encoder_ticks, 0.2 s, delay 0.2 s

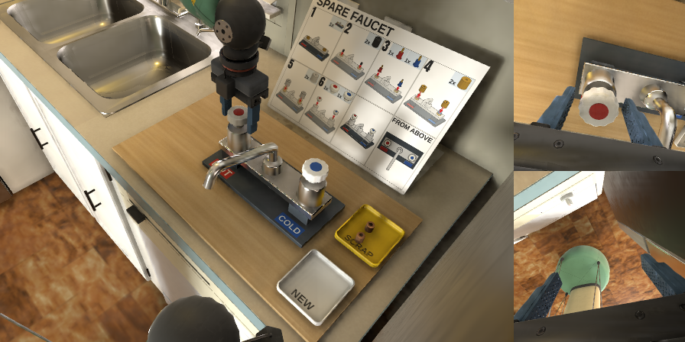R joints -7 27 -11 132 28 -115 29, 469 -275 981, 0 0 -100, 0 -100 0, 110. L joints 90 35 -115 102 -95 66 -99, 748 118 1056, 0 0 -100, 22 -98 0, 66. Torso joints 943. Base. Camera 451 -398 1575, 37 54 -75, 85 -53 3
1965,2360,1920,3549,2364,737,2376,110,3075,2445,739,3206,962,2793,919,66,943,0,0,2048

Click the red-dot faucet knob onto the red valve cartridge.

1964,2360,1919,3549,2363,738,2376,110,3093,2449,736,3218,974,2796,921,66,943,0,0,2048
